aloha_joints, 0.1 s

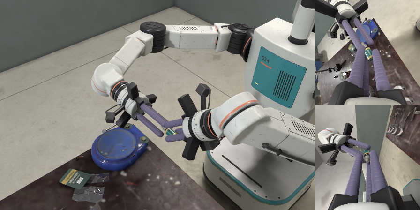R joints 98 34 93 69 152 71 125, 710 13 221, -7 99 -9, 76 -1 -64, 23. L joints 103 30 109 65 90 102 -103, 708 43 228, 6 -71 -70, -89 28 -36, 24. Torso joints 393. Camera 1077 429 810, -47 -57 -68, -77 64 0
[1.803, 0.521, 1.902, 1.139, 1.578, 1.777, -1.804, 0.20, 1.715, 0.601, 1.627, 1.209, 2.656, 1.238, 2.178, 0.20, 0.393]

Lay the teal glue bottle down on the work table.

[1.801, 0.522, 1.903, 1.141, 1.579, 1.776, -1.803, 0.18, 1.696, 0.606, 1.659, 1.210, 2.624, 1.248, 2.191, 0.20, 0.394]
